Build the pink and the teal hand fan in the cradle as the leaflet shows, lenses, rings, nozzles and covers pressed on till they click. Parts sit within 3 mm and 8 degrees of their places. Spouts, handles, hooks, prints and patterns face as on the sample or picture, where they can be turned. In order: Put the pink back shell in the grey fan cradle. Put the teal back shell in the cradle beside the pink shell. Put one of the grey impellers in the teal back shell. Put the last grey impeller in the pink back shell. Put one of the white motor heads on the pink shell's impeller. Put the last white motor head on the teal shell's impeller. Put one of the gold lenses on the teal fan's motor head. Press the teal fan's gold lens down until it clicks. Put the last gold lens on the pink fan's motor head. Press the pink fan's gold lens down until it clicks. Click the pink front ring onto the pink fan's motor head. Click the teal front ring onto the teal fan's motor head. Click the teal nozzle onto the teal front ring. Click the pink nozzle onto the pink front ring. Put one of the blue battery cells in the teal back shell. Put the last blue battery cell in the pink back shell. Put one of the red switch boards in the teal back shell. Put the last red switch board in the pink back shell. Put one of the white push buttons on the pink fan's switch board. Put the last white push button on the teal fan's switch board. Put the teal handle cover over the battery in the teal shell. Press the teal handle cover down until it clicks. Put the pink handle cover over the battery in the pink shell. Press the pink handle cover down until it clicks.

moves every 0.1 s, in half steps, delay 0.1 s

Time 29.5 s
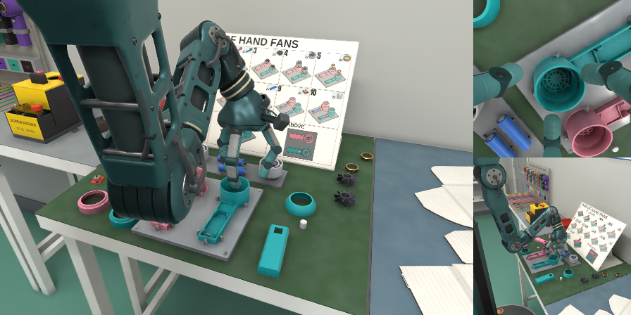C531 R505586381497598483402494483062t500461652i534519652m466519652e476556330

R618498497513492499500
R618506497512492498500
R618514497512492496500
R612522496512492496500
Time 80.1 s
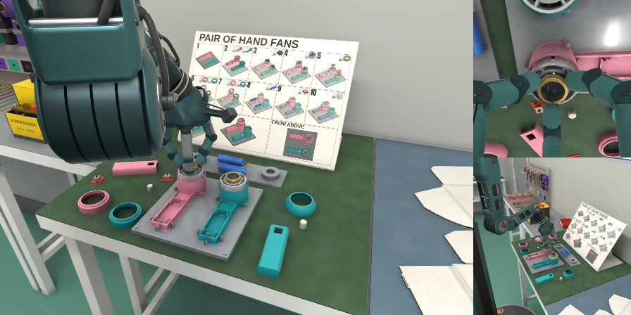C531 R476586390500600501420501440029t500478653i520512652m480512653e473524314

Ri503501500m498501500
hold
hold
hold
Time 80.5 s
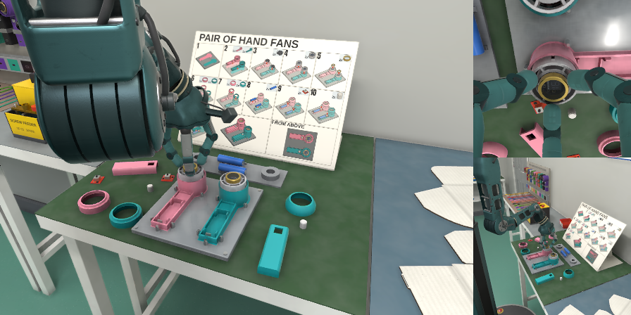C531 R476586390500600501420501440034t500475653i522513652m478513653e473524314

hold
hold
R500490500t500506500i495497500m505497500
R500480500t500512500i491495500m510494500
R501484498498500499500t500512500i490494500m511494500
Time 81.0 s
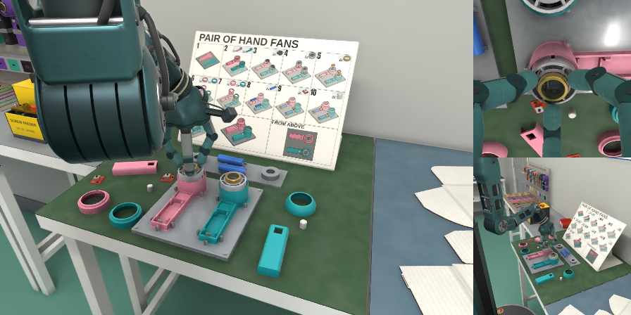C531 R476586390500600501420501440034t500475653i523513652m478513653e473524314

R501492498t500506500i491495500m505497500
Rt500503500i495497500m505497500
Rt500503498i497498498m504498498
R500504500t500501500i498499500m502499500
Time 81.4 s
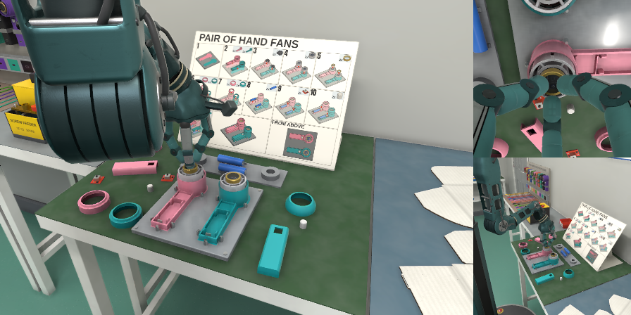C531 R476583390500600500420501440011t500487653i512507653m487507653e473524314

R500506500m501500500
R500508500
R500512500
R500516500
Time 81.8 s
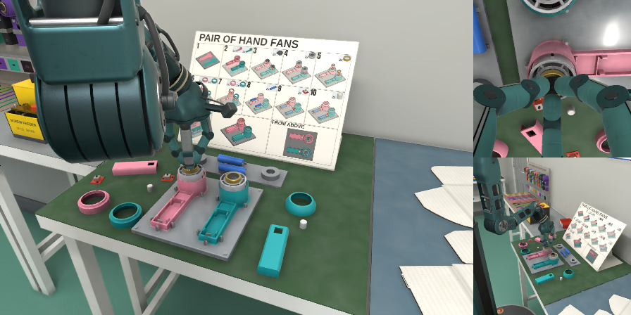C531 R476584390500600500420501440007t500488653i510506653m490506653e473524314

R500520500
R498528499
R498534499497500501500
R500534500
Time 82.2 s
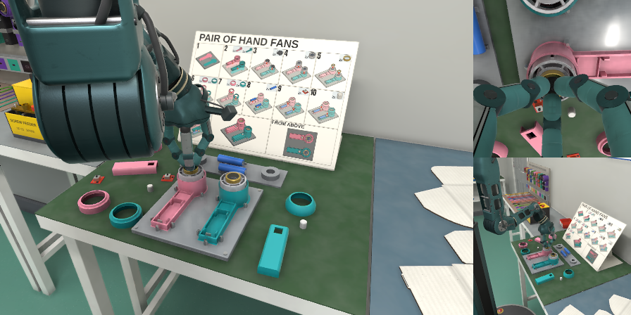C531 R476585390501600501420502440007t500488652i510506652m490506652e473524314

Ri501500501
hold
hold
Rm498501502
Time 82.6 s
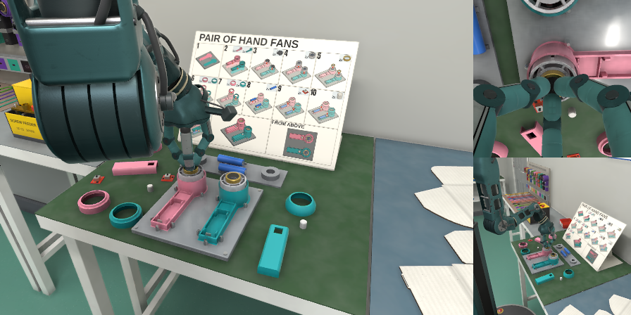C531 R476585390501600502420501440004t500490652i509505651m491505651e473524315

Ri502501502
R500522496t500490501i508505502m491505502
R500506496t500482501i515509502m484509502
R499490497t500474501i523513502m476514501
R496478498t500473501i528516501m471517501
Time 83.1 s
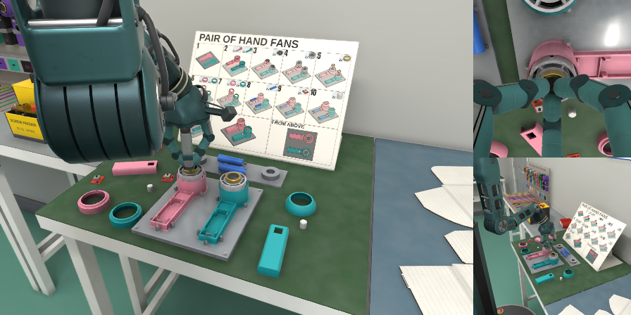C531 R476585390500600501420501440012t500484651i512507651m488507651e473525314

R477478493i520512499m481511499
R447486487t500488500i513507499m488507500
R418496484t500491500i507504500m493504500
R397508482t500494500
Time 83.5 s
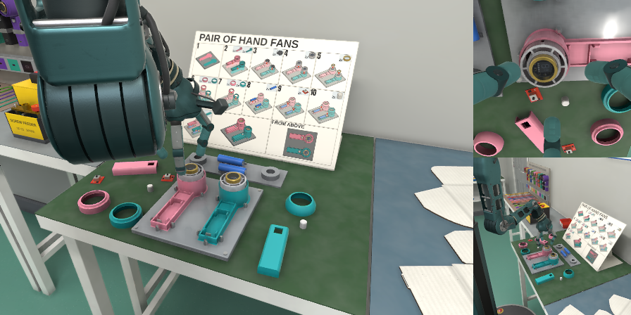C531 R470581389500600500420500440072t500457652i539522652m462522652e473525314

R389518480m498501500
R385524479
R388528478
R397530477
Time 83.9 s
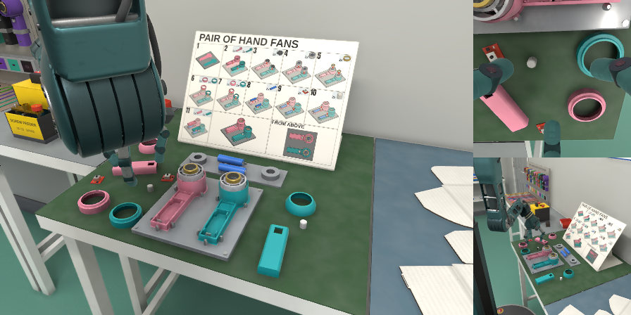C531 R447584384501600500420501440081t500451652i542524652m458524652e470524319

R419530482
R448528489
R476522495
hold
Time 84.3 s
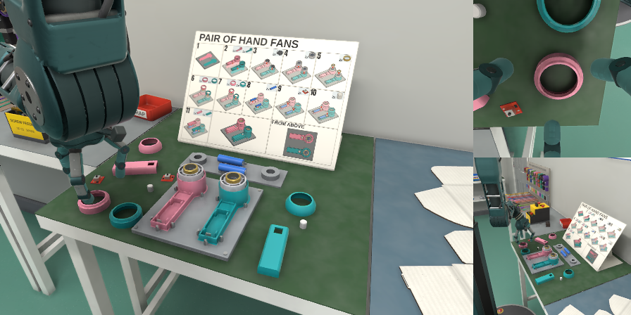C531 R430590380501600500420501440081t500451652i542524652m458524652e462523325

R500502500
hold
hold
R498512499t500505500i496498500m504498500
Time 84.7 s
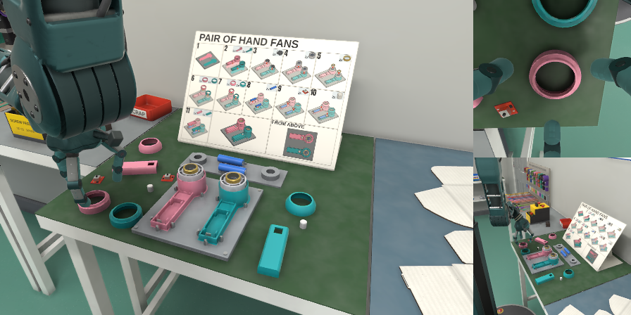C531 R428592380500600500420500440081t500451652i542524652m458524652e462523325

R497524497
R497526497t500505500i496498500m504498500
R496524498t500505500i496498500m504498500
R498520499t500505500i496498500m504498500
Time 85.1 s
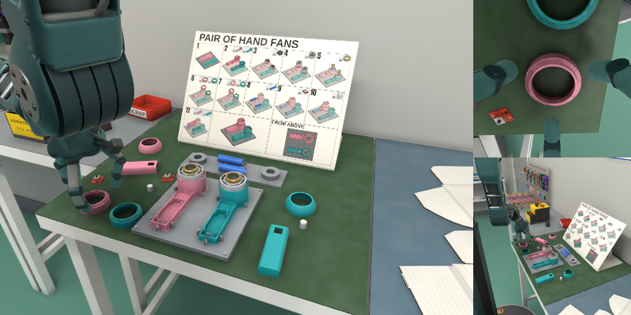C531 R428596380500600500420500440073t500456652i539522652m461522652e461523326

R500516500t500505500i496498500m504498500
R500512500t500505500i496498500m504498500
R500506500t500505500i496498500m504498500
R500502500500498500500t500505500i496498500m504498500
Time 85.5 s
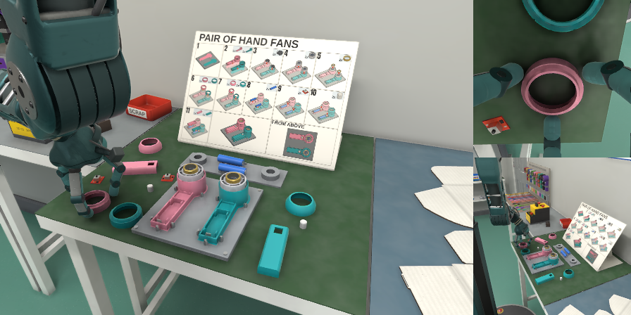C531 R428600380500600500420500440063t500462652i535520652m465520652e460523327

Rt500505500i496498500m504498500
Rt500501500i499500500m501500500
Rt500505498i492495498m507496498
R503498499t500513496i482490494m517490494
R504486500t500526489i468482484m532482484
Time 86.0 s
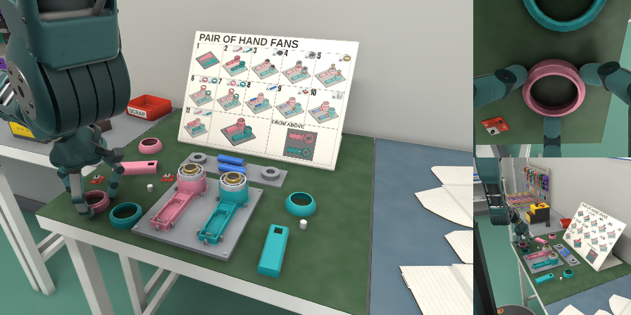C531 R428600380500600500420500440057t500465653i532519653m468519652e460523327

R514474503t500537481i456475470m544475471
R543462511m544475471
R575456518
R595454522i456475470
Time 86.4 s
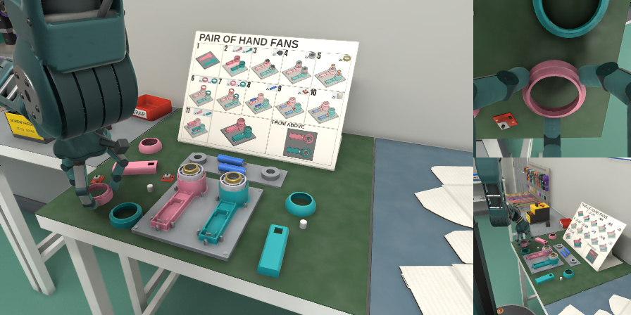C531 R432595381500600500420500440052t500468651i531518652m469518652e464524324

R602454525
R607456524
R605458524
R604468521
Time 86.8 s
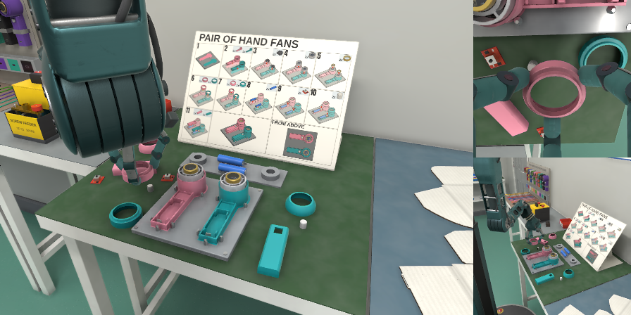C531 R454585386500600500420499440052t500468651i531518652m469518652e472524317

R598482519
R570498514
R540510508
R516510504
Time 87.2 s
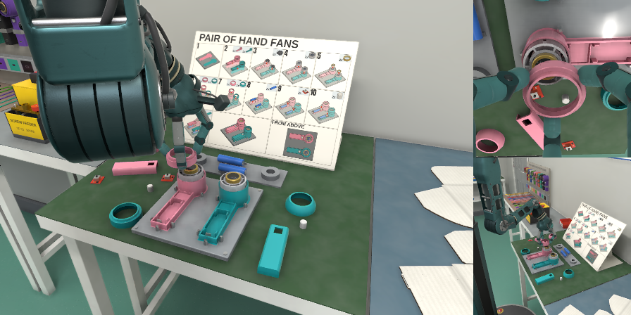C531 R474580390500600500420499440052t500468651i531518652m469518652e473524314

hold
hold
R500500500
R500502500
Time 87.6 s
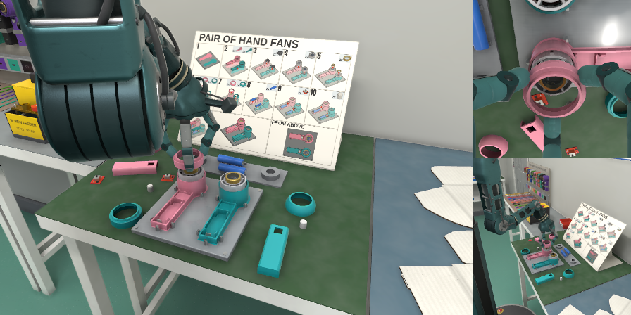C531 R476581390500600500420500440052t500468651i531518652m469518652e473524314

R502510501
R504518502
R502520501499500502500
R500518500
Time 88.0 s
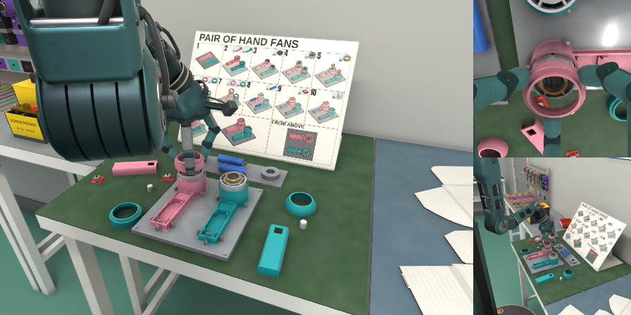C531 R477584390500600500420500440052t500468651i531518652m469518652e473524314

R500516500
R500514500i456476470m544476470
R500512500
R500514500i456476470m544476470
